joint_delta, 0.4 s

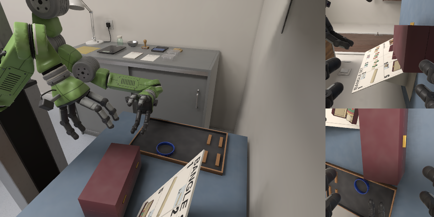R joints -21 -40 74 99 121 139 -45, 431 -85 207, 42 7 -91, -89 -16 -42, 110, tips 19 -63 147, 18 63 147, -18 62 147, -18 -63 147. L joints 19 -18 57 39 132 -124 -58, 479 72 143, 16 -99 2, 0 -2 -100, 100, tips 18 58 147, 18 -58 147, -18 -58 147, -18 58 147. Torso joints 734. Base. Camera 770 -428 536, -30 79 -53, 94 35 -1

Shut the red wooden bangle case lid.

done
